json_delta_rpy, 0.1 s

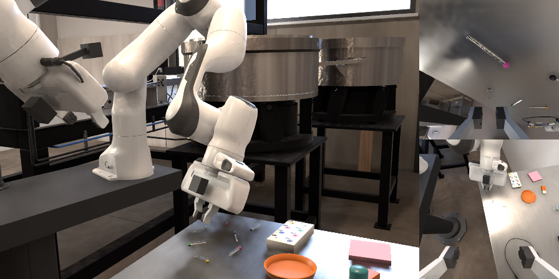R 544 -116 1025, 3 65 -76, 100 -2 2, 80. L 543 172 765, -11 -44 -89, 97 -24 0, 18. Camera 1147 -497 1116, -64 74 -19, 76 65 -2

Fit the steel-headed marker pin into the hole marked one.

{"left": {"position": {"x": 0.0, "y": 0.0, "z": -2.2}}}
